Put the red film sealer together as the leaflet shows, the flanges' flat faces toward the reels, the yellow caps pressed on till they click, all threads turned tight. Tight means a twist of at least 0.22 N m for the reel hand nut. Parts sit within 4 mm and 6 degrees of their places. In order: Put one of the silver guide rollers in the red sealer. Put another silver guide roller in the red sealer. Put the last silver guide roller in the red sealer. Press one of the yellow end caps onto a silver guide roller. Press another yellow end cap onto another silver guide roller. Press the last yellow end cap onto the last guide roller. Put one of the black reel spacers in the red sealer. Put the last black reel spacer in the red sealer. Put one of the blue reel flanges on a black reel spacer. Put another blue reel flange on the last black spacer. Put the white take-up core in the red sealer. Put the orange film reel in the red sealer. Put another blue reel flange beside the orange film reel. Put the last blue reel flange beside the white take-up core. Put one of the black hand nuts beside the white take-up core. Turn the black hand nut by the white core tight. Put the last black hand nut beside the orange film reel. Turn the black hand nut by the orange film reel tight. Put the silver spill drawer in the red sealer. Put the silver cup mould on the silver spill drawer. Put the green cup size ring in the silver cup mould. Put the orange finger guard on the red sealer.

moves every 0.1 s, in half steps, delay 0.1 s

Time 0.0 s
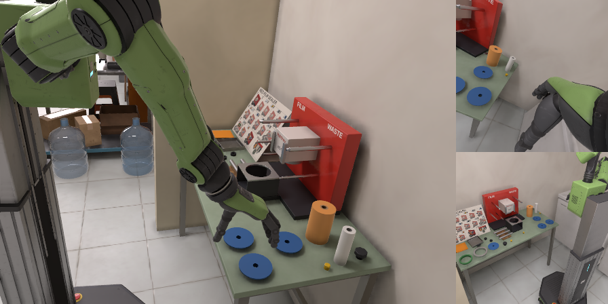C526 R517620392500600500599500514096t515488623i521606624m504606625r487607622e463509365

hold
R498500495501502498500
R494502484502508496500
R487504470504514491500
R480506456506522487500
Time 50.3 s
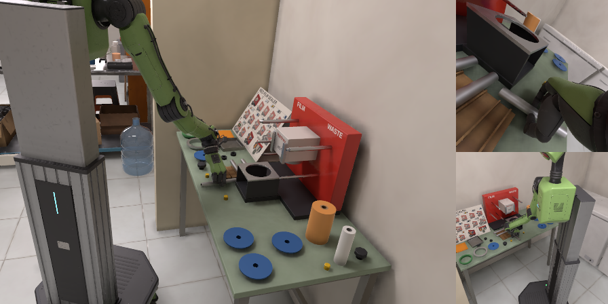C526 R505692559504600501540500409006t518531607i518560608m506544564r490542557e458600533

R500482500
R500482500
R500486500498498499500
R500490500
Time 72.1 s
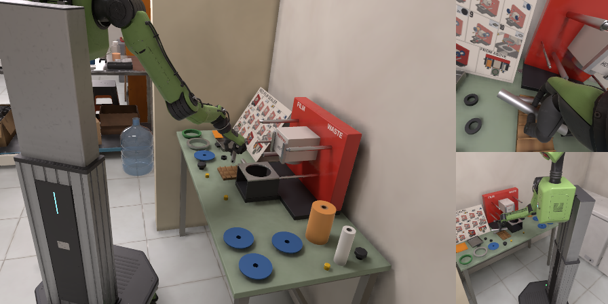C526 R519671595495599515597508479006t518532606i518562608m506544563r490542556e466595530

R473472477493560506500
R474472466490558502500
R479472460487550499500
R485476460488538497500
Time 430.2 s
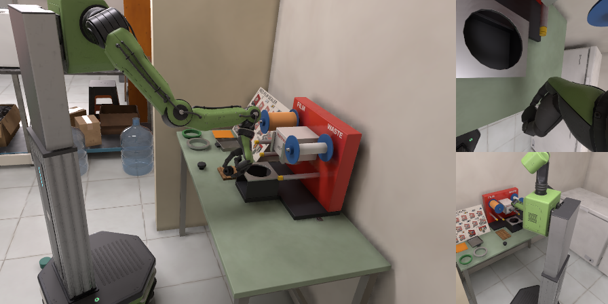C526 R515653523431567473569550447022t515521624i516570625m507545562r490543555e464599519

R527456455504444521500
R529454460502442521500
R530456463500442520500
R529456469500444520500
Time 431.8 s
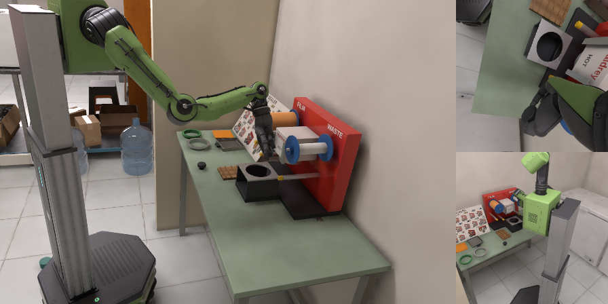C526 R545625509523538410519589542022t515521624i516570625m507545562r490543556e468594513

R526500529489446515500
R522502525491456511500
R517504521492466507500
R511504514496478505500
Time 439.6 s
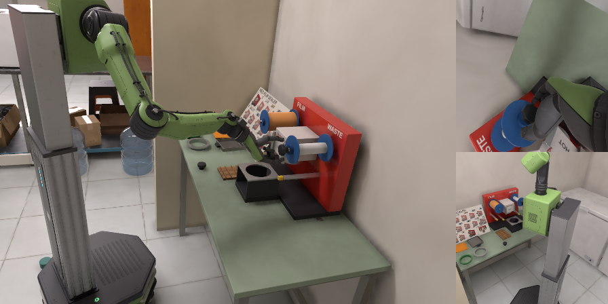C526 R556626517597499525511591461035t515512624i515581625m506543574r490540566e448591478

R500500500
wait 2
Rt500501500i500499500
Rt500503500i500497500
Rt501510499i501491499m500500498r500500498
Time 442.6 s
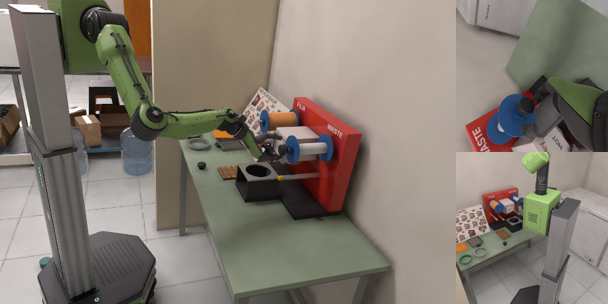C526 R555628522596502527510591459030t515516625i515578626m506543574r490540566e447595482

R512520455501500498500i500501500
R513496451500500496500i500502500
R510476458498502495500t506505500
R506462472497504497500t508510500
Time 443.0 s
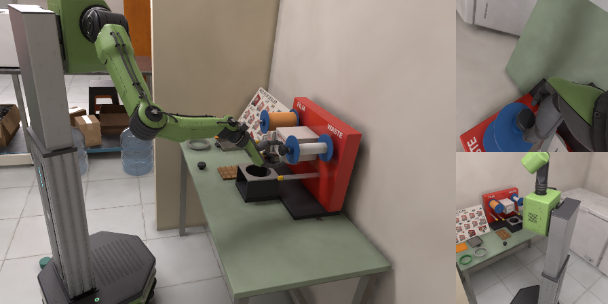C526 R557630515596500528512591459038t508507624i515577626m506543574r490540566e448592478

R498458499499504497500t506510500
R492462527t501502500
R488480547500500500500t499499500
R487502553500498504500
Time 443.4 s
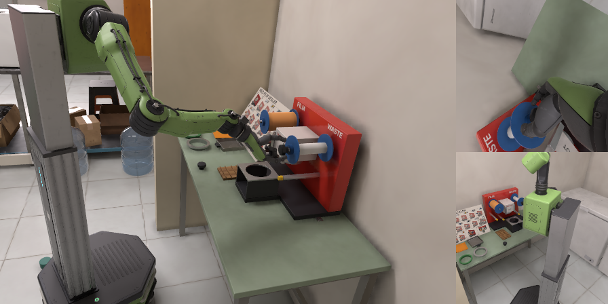C526 R557621515597498525513590458029t517517624i515580626m506543574r490540566e449588476

R490524546502496505500
R493538530504496506500i499489499
R498542504i500490499
R505538474i500498500
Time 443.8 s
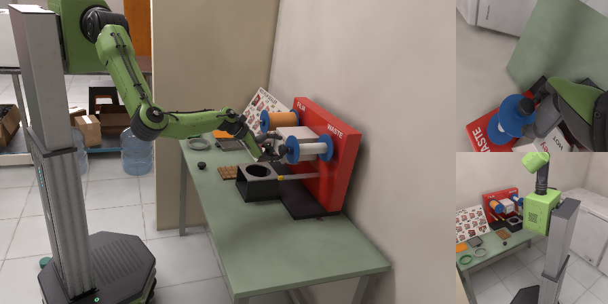C526 R555628522596502527510591459030t515516624i515578625m506543574r490540566e447595482

R512520455501500498500i500501500
R514498449500500496500
R510490458497502497500i500501500
R504498476t508510500
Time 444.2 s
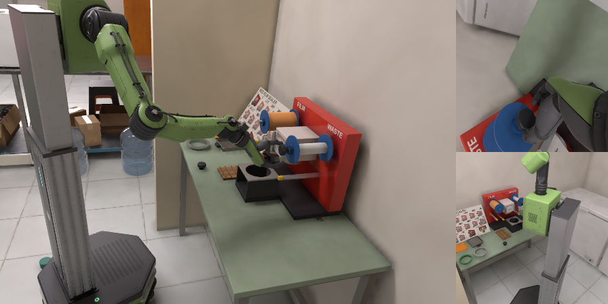C526 R557629514596500528512590459039t510507624i515577625m506543574r490540566e448590477

Rt506512500
Rt504513500
R500504500t501514499
R500502500t499513499
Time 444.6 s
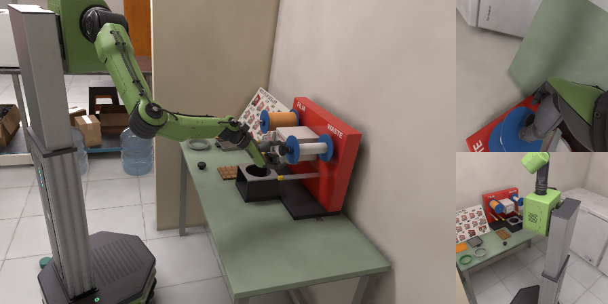C526 R558629512596500527512590459035t519511625i515578625m506543574r490540566e448590477

R500486496498502499500t497513499
R500466496499502497500t496512499
R496458514
R491464533499500497500t498498500
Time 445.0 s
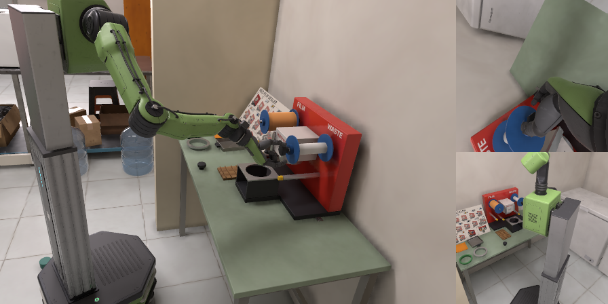C526 R558624512597498526513590458023t516523624i515578625m506543574r490540566e449587475

R488486547499500502500t499493501
R488510552502498505500t500492501i500499500
R490528542504496506500i499493500
R494540524502496505500t500498500i499489500
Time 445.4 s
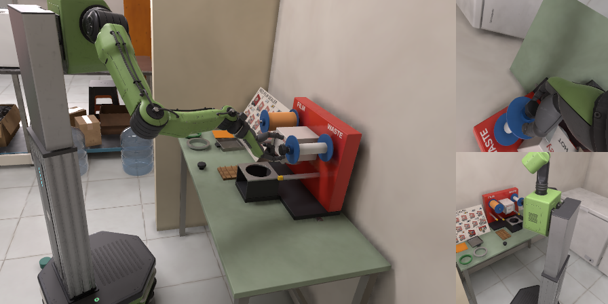C526 R556624520596501526511590458033t515517625i515586625m506543574r490540566e448593480

R501542492i500491500
R509534465i500499500
R512514453501500498500i500502500
R512490453500502496500
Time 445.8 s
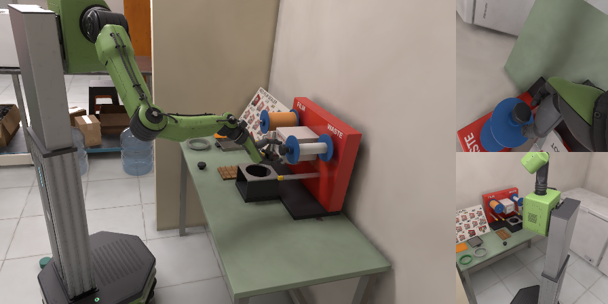C526 R556631519596502528510591459030t514514624i515576625m506543574r490540566e447595481

R508470462498504495500t507507500
R504460477498504495500t508510500
R497460507
R491466535t500501500
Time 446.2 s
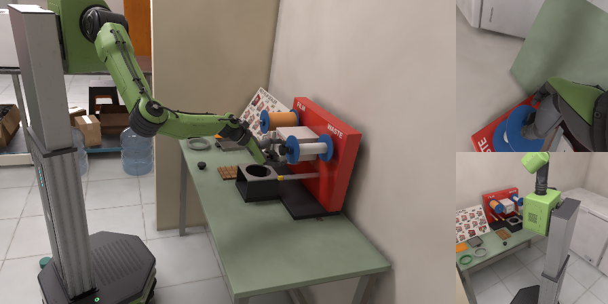C526 R558624512596498526513590458029t516516624i515578625m506543574r490540566e449587474

R486486551501500503500t499499500
R488510552502498505500
R492530542502496505500t499499500i499492499
R494540524502496505500i499488499
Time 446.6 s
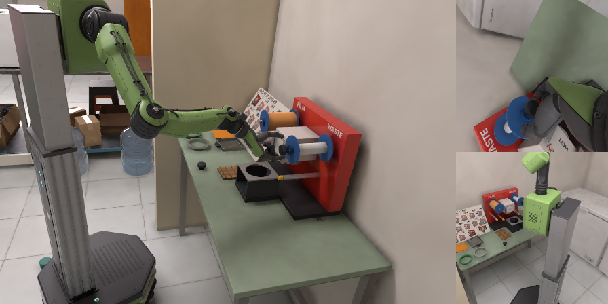C526 R556624520596500526511590458034t516516624i515586625m506543574r490540566e448593480

R501540494i499491500
R508534464i500499500
R513516451501500498500i500502500
R513490451500502496500i500503500
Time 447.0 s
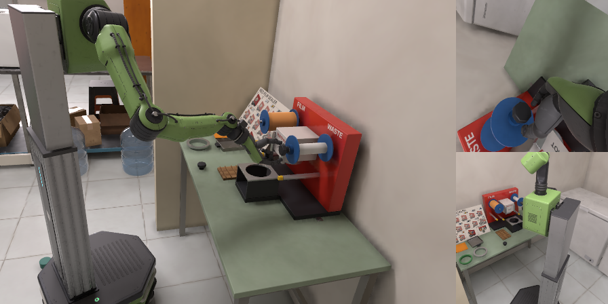C526 R556631519596502528510591459030t514514624i515575625m506543574r490540566e447595481

R508470462498504495500t507507501
R503460479497504497500t508510501
R496460509499502497500t503507500
R491466535t500501500
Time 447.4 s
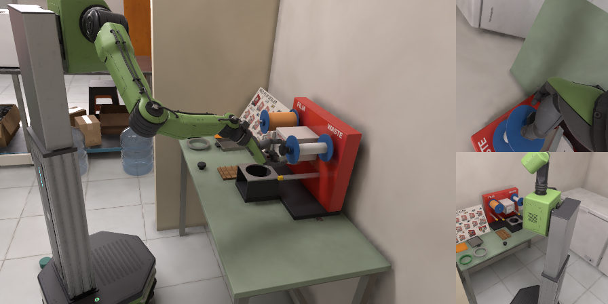C526 R558624512597498526513590458030t516516625i515578625m506543574r490540566e449587475

R489486550501500503500t499499500
R488508552502498505500
R492528542502496505500t499499500i499492500
R496540524502496505500i499488500
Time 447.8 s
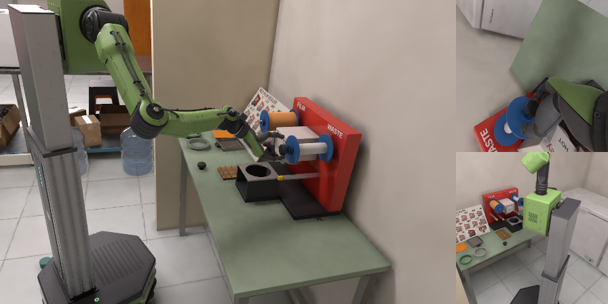C526 R556624520597501526511590458034t516516625i515586625m506543574r490540566e448593480

R501542494i500491500
R507536466i500499500
R511514450501500498500i500502500
R513492451500502496500
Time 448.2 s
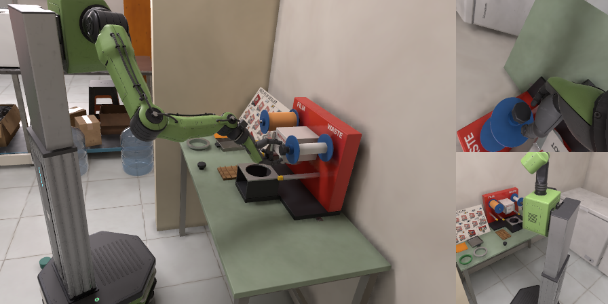C526 R557631518596502528510591459033t512512625i515576625m506543574r490540566e448593480

R509490465t507506500
R503502479t508511500
Rt506512499
Rt503514499
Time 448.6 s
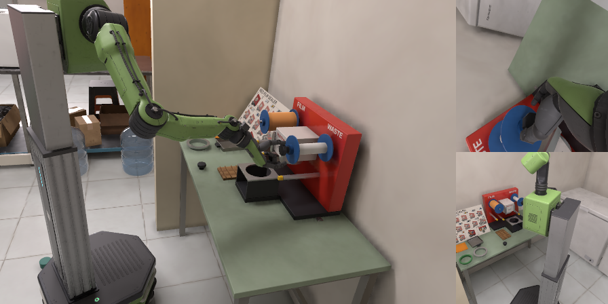C526 R558629513596499527512590459038t516507624i515578625m506543574r490540566e448590477

R500504500t500514499
R501496498t498514499
R500476496499502497500t497514499
R500460500497502497500t496513499
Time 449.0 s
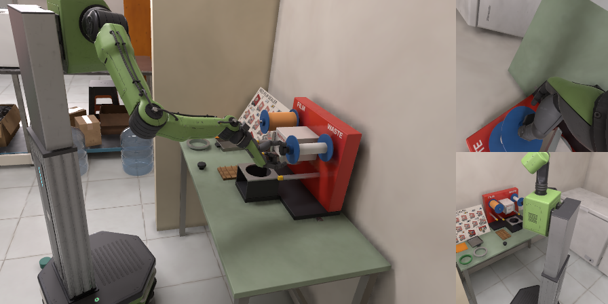C526 R558628513596499527512590459033t519512624i515578625m506543574r490540566e448590477

R495460520t497506499
R490470537t498495501
R487494549501500503500t499492501
R489516550502496505500t500492501
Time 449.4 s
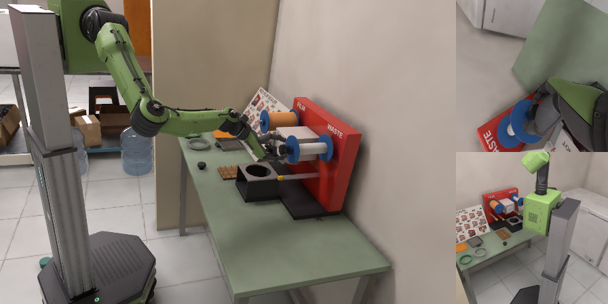C526 R557622516597499525512590457028t515521624i516584626m506543574r490540566e449590477

R491532540504496506500i499491500
R495540515503496503500i500489500
R503542484i500495500
R510530458500500500500i500501500
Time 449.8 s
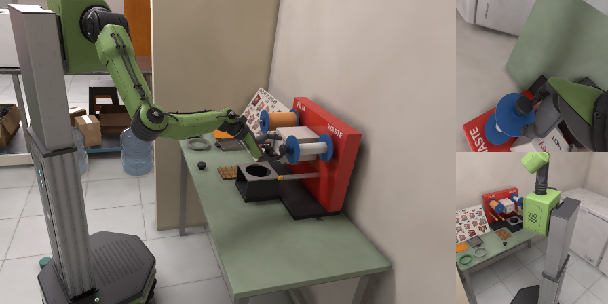C526 R556629522596502528510591459030t515515624i515576625m506543574r490540566e447595482

R513506451499502497500i500502500
R512484455500504496500t503503500
R508466468498504495500t507508500
R501460487t506510500
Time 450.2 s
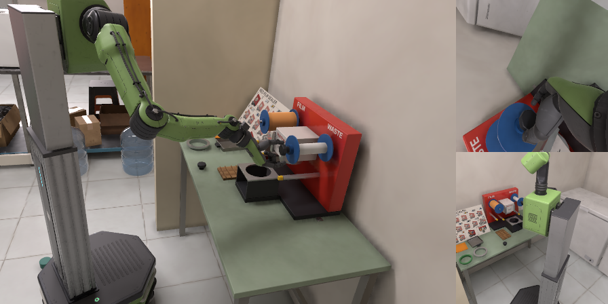C526 R558628513596499527512590459036t513510624i515578625m506543574r490540566e449589477

R495460515499502497500
R489470539t500501500
R485492553501498503500t499499500
R488516552502496505500t499498500
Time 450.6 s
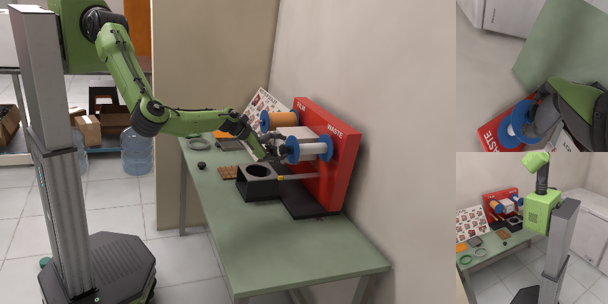C526 R557621516597499525512590457032t516517624i516584626m506543574r490540566e449590477

R492534538504496506500i498490499
R495542515i499488499
R503540484501498503500i500495500
R509530460500500500500i501500500
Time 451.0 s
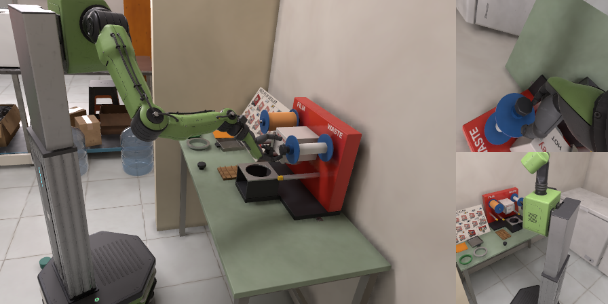C526 R556629522596502528510591459030t515515624i515576625m506543574r490540566e448595482

R513508451499502497500i501502500
R512484453500502496500t502503500i500502500
R509466467498504495500t507508501
R501460487500504496500t507511500
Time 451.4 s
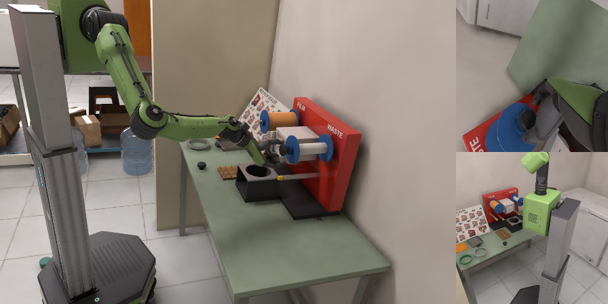C526 R558628513596499527512590458036t512509624i515578625m506543574r490540566e449589477

R494458517t503505500
R488470541t500501500
R488494552499498502500t498498500
R489516550502496505500i499497500
